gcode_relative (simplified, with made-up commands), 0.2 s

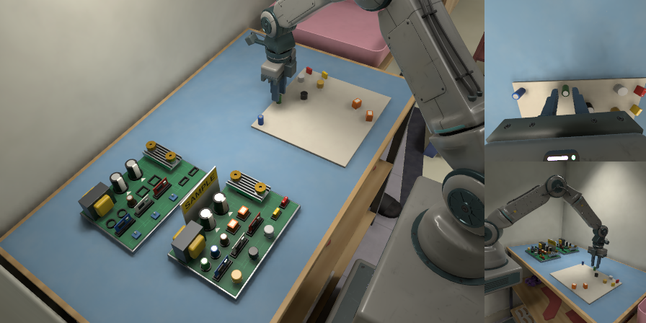R 588 -264 43, 0 0 -100, 1 -100 0, 27. Base. Camera 164 503 774, 39 -52 -76, -84 -54 -6

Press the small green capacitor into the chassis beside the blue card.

G91 G1 X-0.1 Y0.5 Z-6.9
